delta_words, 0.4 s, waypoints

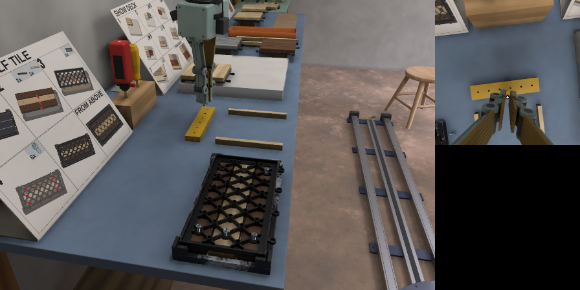R -38 395 967, -2 100 2, 46 -1 89, 8. Camera 452, 0 50 87, 100 1 0

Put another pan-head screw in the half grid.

R right 42 down 7 near 143 tipnear 1 tipright 1 close 8
